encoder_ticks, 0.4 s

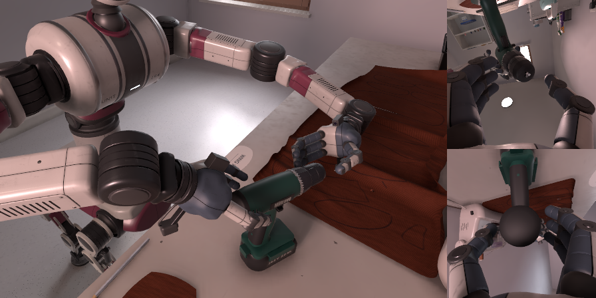R joints 127 58 90 100 116 49 62, 720 -169 194, 35 68 -64, -89 45 0, 76, tips 0 -47 145, 23 42 147, 0 46 147, -23 43 147. L joints 114 19 84 41 5 -73 151, 793 4 191, -7 -100 0, 94 -7 32, 72, tips 0 45 145, 23 -44 147, 0 -44 147, -23 -44 147. Torso joints 54. Camera 879 -495 580, -43 67 -60, 84 55 1
3491,2708,3077,3181,3368,2608,2748,76,0,-47,145,23,42,147,0,46,147,-23,43,147,3341,2264,3000,2512,2109,1222,3762,72,0,45,145,23,-44,147,0,-44,147,-23,-44,147,54

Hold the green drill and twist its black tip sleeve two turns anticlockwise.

3504,2731,3086,3189,3383,2632,2741,126,0,-76,144,23,71,147,0,72,147,-23,70,147,3349,2346,3004,2608,2108,1263,3762,88,0,53,145,23,-52,147,0,-52,147,-23,-52,147,54
